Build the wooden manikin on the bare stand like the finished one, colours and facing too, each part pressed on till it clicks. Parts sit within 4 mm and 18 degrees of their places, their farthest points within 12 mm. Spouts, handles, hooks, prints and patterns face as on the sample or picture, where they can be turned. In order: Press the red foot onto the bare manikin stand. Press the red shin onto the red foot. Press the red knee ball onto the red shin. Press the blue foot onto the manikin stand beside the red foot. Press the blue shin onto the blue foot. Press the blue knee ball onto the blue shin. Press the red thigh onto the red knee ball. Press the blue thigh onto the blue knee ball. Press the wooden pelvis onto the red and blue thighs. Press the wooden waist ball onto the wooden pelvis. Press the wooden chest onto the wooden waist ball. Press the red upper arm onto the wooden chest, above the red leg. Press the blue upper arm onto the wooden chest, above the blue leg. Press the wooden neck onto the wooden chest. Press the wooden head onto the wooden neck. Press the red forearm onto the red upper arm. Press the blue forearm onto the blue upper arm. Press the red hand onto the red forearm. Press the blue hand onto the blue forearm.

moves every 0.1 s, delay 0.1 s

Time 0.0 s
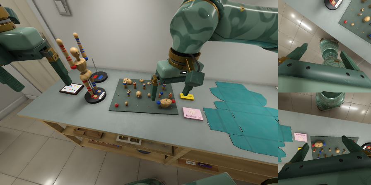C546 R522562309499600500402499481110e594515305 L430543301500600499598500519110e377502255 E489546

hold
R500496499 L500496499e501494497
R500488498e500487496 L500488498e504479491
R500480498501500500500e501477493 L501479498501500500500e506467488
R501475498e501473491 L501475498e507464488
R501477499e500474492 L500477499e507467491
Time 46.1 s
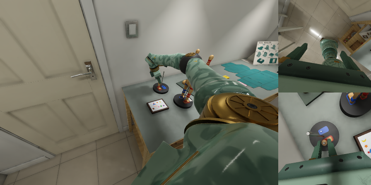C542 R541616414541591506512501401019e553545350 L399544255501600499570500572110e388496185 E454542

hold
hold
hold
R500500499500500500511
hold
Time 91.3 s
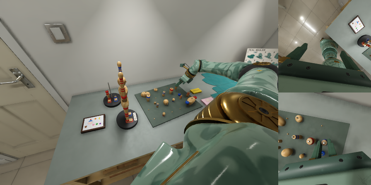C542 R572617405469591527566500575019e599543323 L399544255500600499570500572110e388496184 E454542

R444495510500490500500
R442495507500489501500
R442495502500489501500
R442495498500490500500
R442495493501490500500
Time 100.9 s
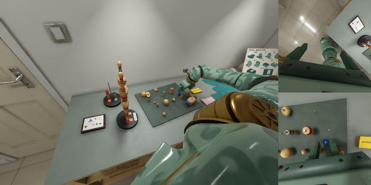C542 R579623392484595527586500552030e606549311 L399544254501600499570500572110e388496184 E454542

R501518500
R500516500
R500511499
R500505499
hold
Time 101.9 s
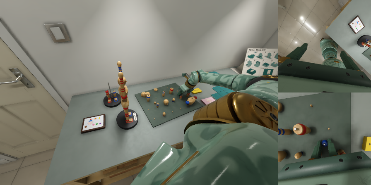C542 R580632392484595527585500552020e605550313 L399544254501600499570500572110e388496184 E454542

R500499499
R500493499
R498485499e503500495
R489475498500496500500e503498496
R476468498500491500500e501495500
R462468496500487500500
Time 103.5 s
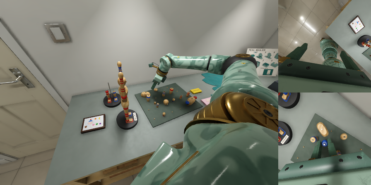C542 R522609387472595512540500592020e589540333 L399544255500600499570501572110e388496184 E454542

R443494495501483500500e461487525
R443493495501483500500
R442493495500483501500
R442494494500483501500
R443494495500483500500
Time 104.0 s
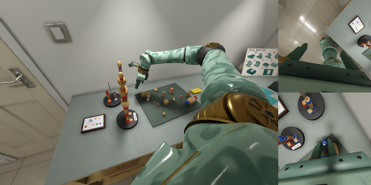C542 R489606385469595502506500600020e567534346 L399544254500600499570501572110e388496184 E454542

R443494495500483500500
R444495495501484501500
R451497495501486501500
R460500496501488501500
R474503498500492500500
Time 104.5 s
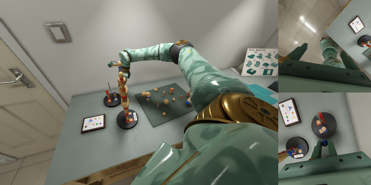C542 R460604382470595493478500598020e540533351 L399544254500600499570501572110e388496184 E454542

R485505499500496500500
hold
R499501499
hold
hold
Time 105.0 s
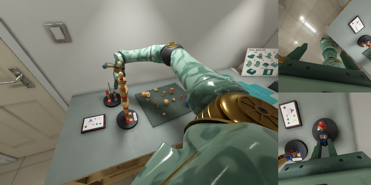C542 R455606382470595491473500596020e531535351 L399544254501600499570500572110e388496184 E454542

hold
R497501500
R494503499
R491506497
R490507497
R493507498
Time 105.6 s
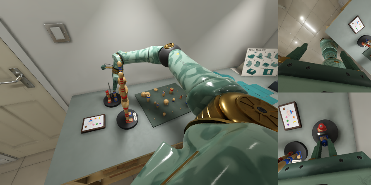C542 R452608381471595491473500596020e529536351 L399544254501600499570500572110e388496184 E454542

R498507500
R500507500
R500508499
R500508500
R500508500
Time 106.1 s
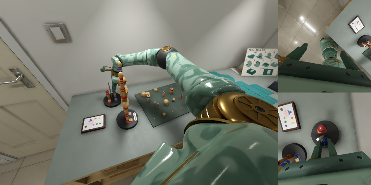C542 R450612381470595491473500596020e526539351 L399544255501600499570500572110e388496184 E454542

R499510500
R499511500
hold
R500510500
hold
hold
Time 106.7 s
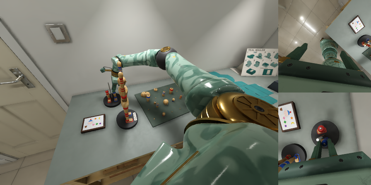C542 R450612382470595491473500596020e525539351 L399544255500600499570500572110e388496185 E454542

R501505500
R501501500
hold
R500500500
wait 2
R500500500500500500515
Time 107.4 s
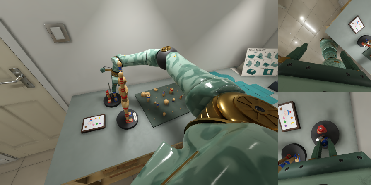C542 R450612381470595491473500596020e526539351 L399544254501600499570500572110e388496184 E454542

hold
hold
hold
R501498499
R501493499
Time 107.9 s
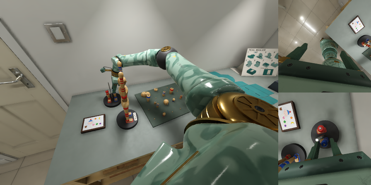C542 R450612381470595491473500596035e526539350 L399544254501600499570500572110e388496184 E454542

R504487500
R518485502
R535486505500500501500
R548492507
R555498508499499501500e547494499
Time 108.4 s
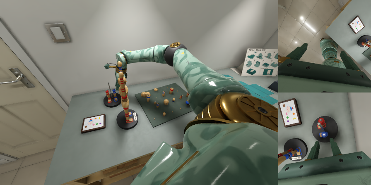C542 R460606383469595492473499596035e534536351 L399544254501600499570500572110e388496184 E454542

R556502508499499501500
R556502507499500502500
R556502507
R556502508499500501500
R556503508499500501500
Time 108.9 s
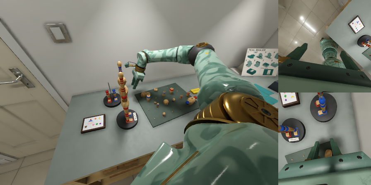C542 R489607387467594491472499596035e559535349 L399544254501600499570500572110e388496184 E454542

R555503508499500502500
R555502508
R556502508499500501500
R556502508499500501500
R555503508499500502500
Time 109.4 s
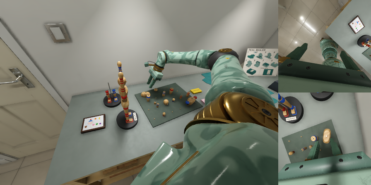C542 R519608391464593490472500596035e578538341 L399544254501600499570500572110e388496184 E454542

R554503508
R555502508500500501500
R555502509500500501500
R554503508500500501500
R547505507500500501500
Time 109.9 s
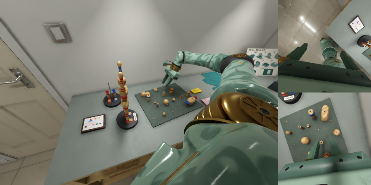C542 R548609395462592489472500596035e588540334 L399544255501600499570500572110e388496184 E454542

R538507506500500501500
R525508504
R513507502
R505504501
hold
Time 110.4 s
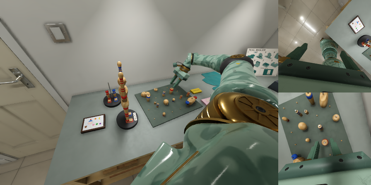C542 R562613397461591489472500596035e588541334 L399544254501600499570500572110e388496184 E454542

hold
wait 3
R501503499
R501507498
R501513498
R501517499
